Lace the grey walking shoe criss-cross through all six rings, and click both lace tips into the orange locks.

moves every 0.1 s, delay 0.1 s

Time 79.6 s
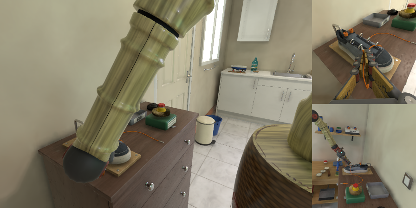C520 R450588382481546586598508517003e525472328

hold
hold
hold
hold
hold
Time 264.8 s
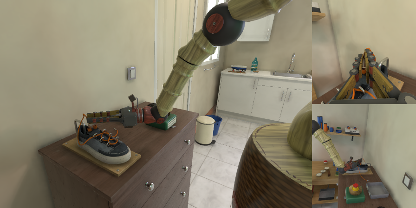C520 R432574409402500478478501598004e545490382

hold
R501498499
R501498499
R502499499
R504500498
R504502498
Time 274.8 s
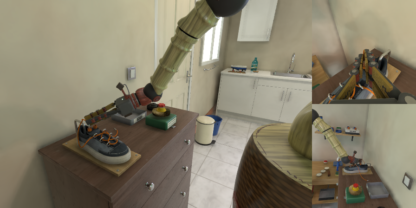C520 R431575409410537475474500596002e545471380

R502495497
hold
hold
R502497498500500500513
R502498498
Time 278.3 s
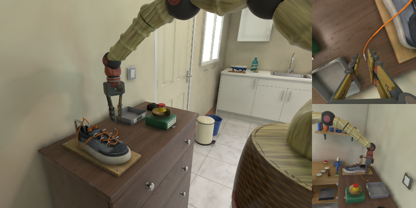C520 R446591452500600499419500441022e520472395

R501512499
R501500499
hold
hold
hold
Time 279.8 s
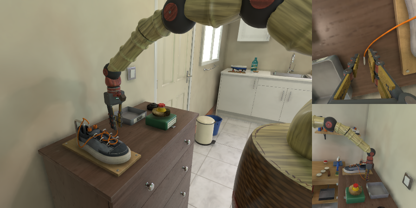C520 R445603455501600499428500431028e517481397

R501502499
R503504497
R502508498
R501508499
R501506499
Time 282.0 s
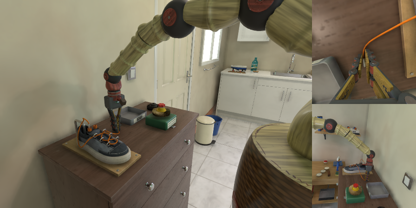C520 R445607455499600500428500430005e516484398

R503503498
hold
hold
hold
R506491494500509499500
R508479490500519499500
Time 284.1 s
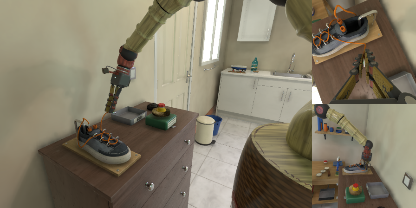C520 R443575442465591477445500583004e532457395

R504480484491526524500
R505481479492517527500
R504482475492508531500
R501487472492502535500
R497491472492500538500
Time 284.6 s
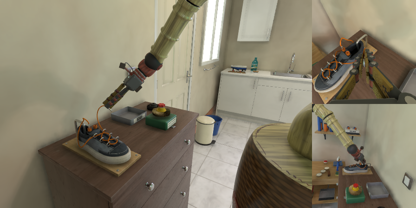C520 R444566432424562483478501598004e547450388

R492498471493500539500
R488505472493501539500
R487516474495501531500
R487526477498501517500
R491523483500501506500
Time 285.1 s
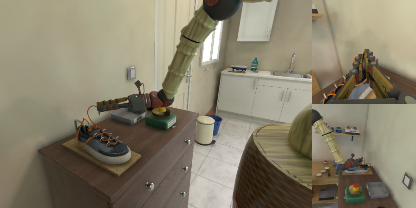C520 R439567419403505478478501598004e544475392

R497511490
hold
hold
hold
hold
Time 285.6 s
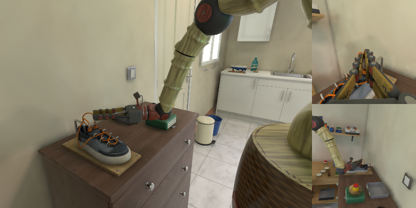C520 R437573415402500479479500598004e541482392

R500502499
R501504499
R502506499
R501505499
R501505498
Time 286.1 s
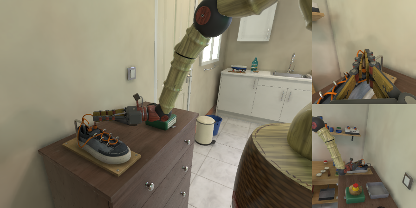C520 R437575415402500479479500598004e540484392

R501505498
R501508499500500500500
R501509499
R501509499
hold
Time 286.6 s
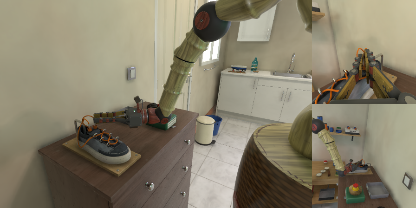C520 R437577415402498478478500598004e539487394

hold
R502507498
hold
hold
R502502499
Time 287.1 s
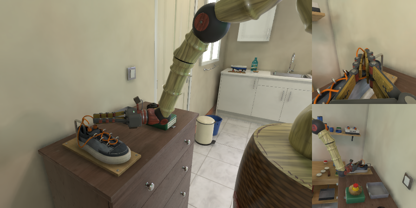C520 R436577415402498478478500598004e539488394

R502498499
R502497499
hold
hold
R502498499
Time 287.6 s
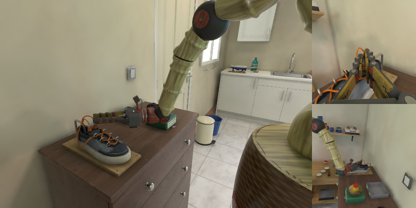C520 R436577415402500478478501598004e540486393

R501499499500500500510
R501499499500500500506
hold
hold
hold
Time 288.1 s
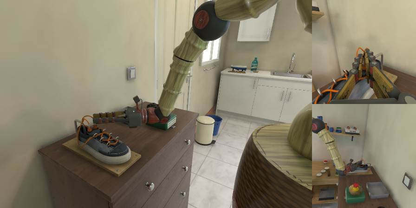C520 R436577415402500478478501598006e540486393

hold
R501497498501500499500
R500496498502499494500
R498494498503498487500
R497492498504497483500
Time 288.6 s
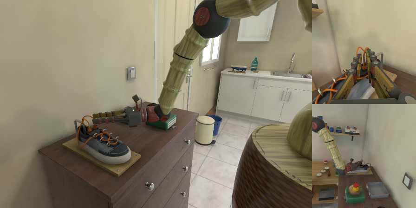C520 R436577415403506478478500598012e540484393

R498492498505497482500
R498493498505497482500
R498494498504498483500
R499495499502498488500
R500497499501499495500
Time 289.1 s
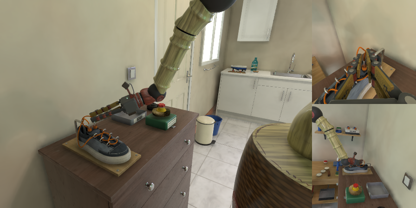C520 R435575415409533476474500597012e542467388

hold
R501498499500500500488
hold
R501498498
hold
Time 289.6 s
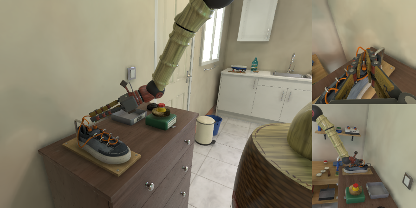C520 R434574415411538475473501596010e542465388

hold
hold
hold
hold
hold
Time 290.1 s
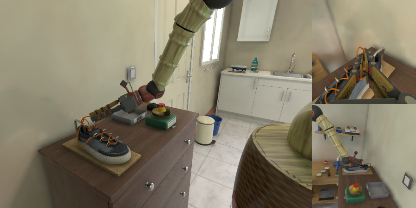C520 R434574415411537475473501596002e542465388

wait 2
R501501498
R501503498
R502506498500500500500
R502508498
R503511498e497511502
R503514498
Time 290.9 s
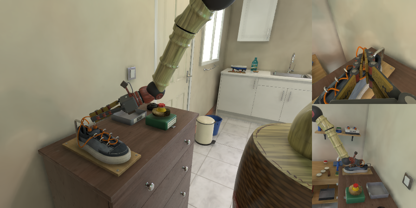C520 R434575415410536475473500596002e541466388

R504516497
R504516497
hold
R504516497
hold
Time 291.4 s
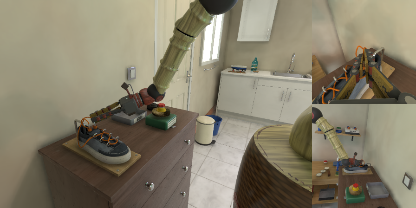C520 R434576415409534475473500596002e541469389

hold
hold
hold
R506515495
R507515494
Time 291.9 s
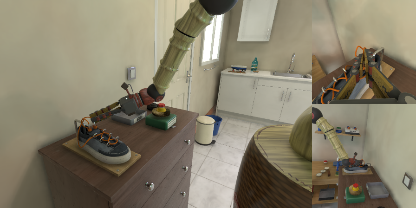C520 R434576415409534475473500596002e541469389

R508515494
hold
hold
hold
hold
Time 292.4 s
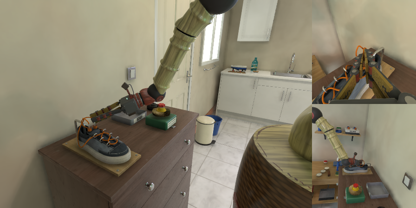C520 R435576415409534475473499596002e541468389

hold
hold
R504510496
R503505496
R501500497
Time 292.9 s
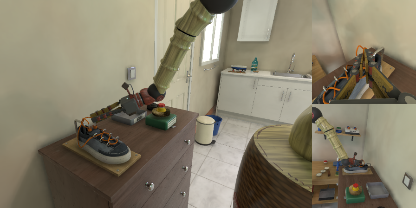C520 R435576415410535475474500596002e541468389

R500496497
hold
R501496498
hold
hold
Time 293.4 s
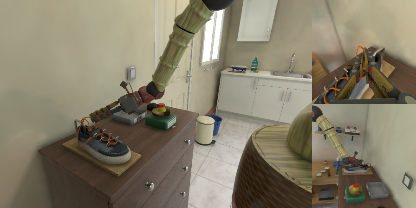C520 R434575415411538475473501596002e542466388

hold
R501498498500500500513
R501499498
hold
R502499498
R504497499
R507495501
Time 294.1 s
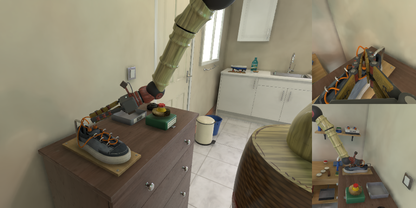C520 R435575415411538475473500596009e542465387

R508493502
R509493501
hold
hold
hold
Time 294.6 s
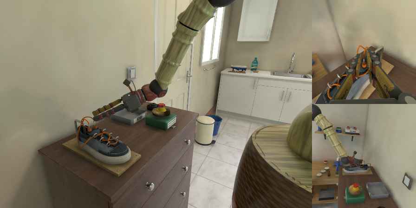C520 R438573416411538475474501596015e544463387

hold
hold
R510488501
R518477503500500500534
R522470505501502498500
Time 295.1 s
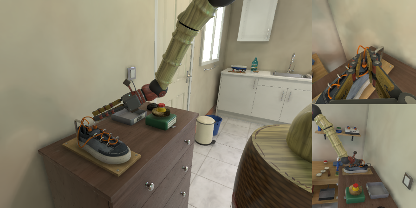C520 R438573416411538475473501596015e545463387

R522470504501504495500
R522467505501507492500
R524463506501509489500
R525461506502511487500
R526460506502511486500
